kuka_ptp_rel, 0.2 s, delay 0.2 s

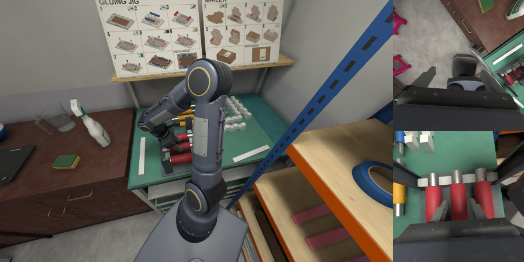R joints 16 15 10 118 -45 74 156, 300 -355 75, -33 -34 -88, -71 71 0, 54. L joints -27 25 0 49 -19 114 20, 458 146 391, 0 0 -100, 0 -100 0, 110. Torso joints 478. Base. Head -58 49. Camera 14 -67 639, 35 -56 -75, -85 -53 0

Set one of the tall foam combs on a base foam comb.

R: PTP_REL {A1 3.21, A2 -4.20, A3 -2.66, A4 0.29, A5 -0.85, A6 -2.80, A7 -1.75}
R: GRIP(39.7)
